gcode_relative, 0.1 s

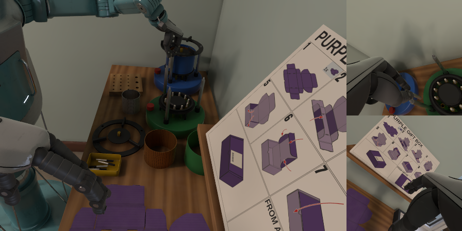R 523 -408 445, 29 0 -96, 96 0 29, 96, tips 15 -12 123, 21 106 124, 4 106 125. L 584 315 301, -1 0 -100, -70 -71 1, 0, tips 15 -38 124, 17 -55 125, 7 -44 68. Base. Camera 654 -555 710, -3 78 -63, 99 12 10

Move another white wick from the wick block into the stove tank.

T2 G91 G1 X1.9 Y-0.2 Z-6.1
T2 M100 (middle) 0.0 0.5 -1.4
